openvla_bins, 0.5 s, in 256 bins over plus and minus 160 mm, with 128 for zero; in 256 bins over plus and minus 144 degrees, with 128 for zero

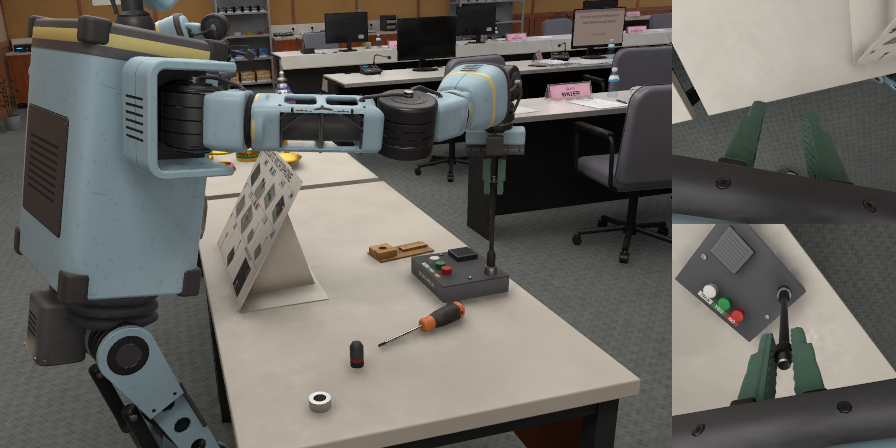R 318 -73 1336, 5 94 33, 97 4 -24, 14. L -302 -317 1795, 5 94 33, -21 33 -92, 34. Base. Camera 608, -4 -94 -33

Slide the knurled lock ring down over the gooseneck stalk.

128 127 128 128 128 128 75 128 128 128 128 128 128 79 128 128 128
